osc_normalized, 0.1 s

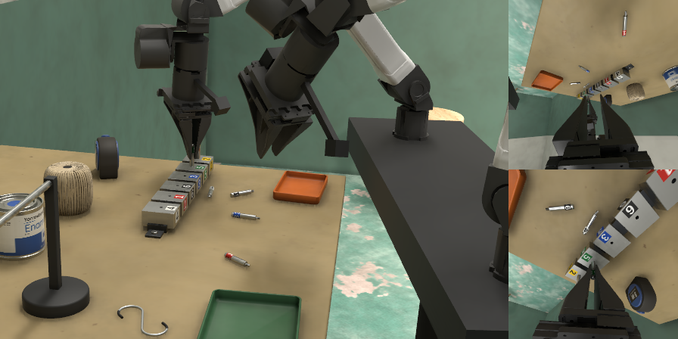R 479 -147 59, 7 -16 -99, 93 38 0, 7. L 358 97 144, 36 -52 -78, 82 57 0, 24. Camera 419 1121 461, -4 -95 -32, -100 2 4

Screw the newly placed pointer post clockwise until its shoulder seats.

[0.002, 0.000, 0.000, 0.000, 0.001, -0.200, 0.53, 0.000, 0.000, 0.000, 0.000, 0.000, 0.000, 0.37]
